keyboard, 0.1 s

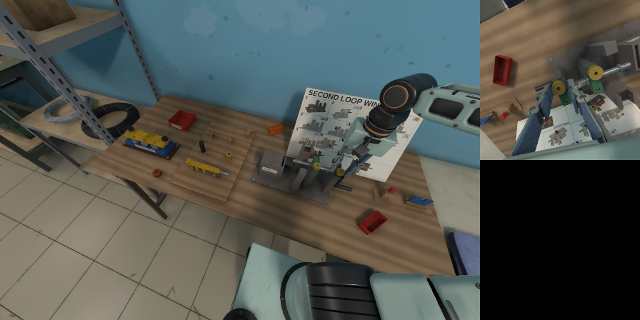R 340 484 327, 0 100 1, -89 -1 46, 33. Base. Camera 641, 0 80 60, 100 0 0

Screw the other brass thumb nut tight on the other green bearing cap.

> x32
